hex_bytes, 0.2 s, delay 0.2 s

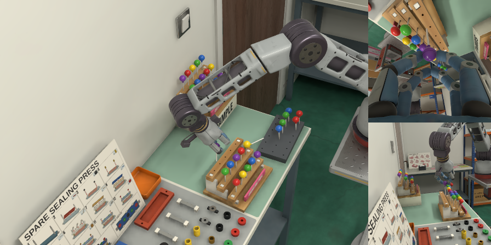R 47 1125 1112, 42 85 31, -46 -10 88, 19, tips 18 -17 146, 18 18 146, -18 7 146, -18 -4 146. Base. Camera 1350, -4 68 73, 100 7 0

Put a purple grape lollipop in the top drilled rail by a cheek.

8167F780C800800800F6C800800800800800800800800800800800800800800800
